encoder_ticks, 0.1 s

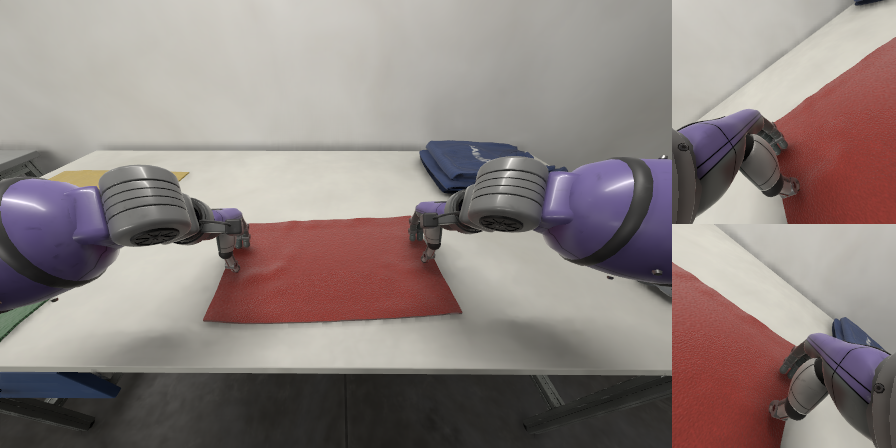R joints 123 59 -90 123 52 -71 67, 538 -176 831, 2 1 -100, 100 6 2, 44, tips 15 18 124, 21 77 125, 4 77 125, -12 77 122. L joints 109 61 -74 128 49 -82 70, 516 193 832, 2 0 -100, -100 -6 -2, 47, tips 15 -16 124, 20 -79 126, 4 -76 125, -13 -77 122. Torso joints 275. Base. Head 0 40. Camera 210 0 1166, 77 0 -64, 0 -100 0
3447,2716,1020,3445,2645,1240,2816,44,15,18,124,21,77,125,4,77,125,-12,77,122,3287,2742,1205,3505,2602,1117,2843,47,15,-16,124,20,-79,126,4,-76,125,-13,-77,122,275,0,0,2048,2047,2503

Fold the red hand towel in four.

3438,2716,1017,3444,2634,1246,2818,45,15,17,124,21,77,125,4,76,125,-12,76,122,3278,2741,1201,3504,2591,1123,2846,43,15,-20,124,20,-76,126,4,-75,125,-13,-77,122,275,0,0,2048,2048,2503
